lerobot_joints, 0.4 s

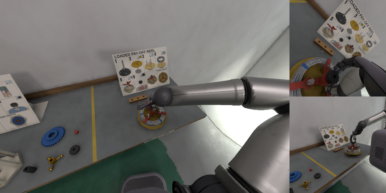R joints 143 46 46 132 76 60 -93, 441 -94 132, -1 0 -100, 100 -4 -1, 39, tips 13 13 104, 20 65 105, 5 66 105, -8 34 55. Torso joints 719. Base. Head -7 47. Camera 129 -11 552, 68 -8 -73, -12 -99 0
{"j1.pos": 142.6, "j2.pos": 45.9, "j3.pos": 46.3, "j4.pos": 131.6, "j5.pos": 76.4, "j6.pos": 60.2, "j7.pos": -93.2, "grip.pos": 49, "thumb_x.pos": 12.8, "thumb_y.pos": 13.2, "thumb_z.pos": 104.2, "index_x.pos": 20.1, "index_y.pos": 64.8, "index_z.pos": 105.2, "middle_x.pos": 4.9, "middle_y.pos": 65.6, "middle_z.pos": 105.4, "ring_x.pos": -8.2, "ring_y.pos": 33.6, "ring_z.pos": 55.1, "t1.pos": 718.9, "forward.pos": 0.0, "left.pos": 0.0, "turn_left.pos": 0.0, "pan.pos": -6.9, "tilt.pos": 47.0}

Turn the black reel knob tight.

{"j1.pos": 141.7, "j2.pos": 56.2, "j3.pos": 44.2, "j4.pos": 128.9, "j5.pos": 86.0, "j6.pos": 44.3, "j7.pos": -137.7, "grip.pos": 36, "thumb_x.pos": 12.8, "thumb_y.pos": 18.2, "thumb_z.pos": 104.2, "index_x.pos": 20.1, "index_y.pos": 59.8, "index_z.pos": 105.2, "middle_x.pos": 4.9, "middle_y.pos": 60.6, "middle_z.pos": 105.4, "ring_x.pos": -8.2, "ring_y.pos": 33.8, "ring_z.pos": 54.3, "t1.pos": 718.9, "forward.pos": 0.0, "left.pos": 0.0, "turn_left.pos": 0.0, "pan.pos": -6.9, "tilt.pos": 47.0}
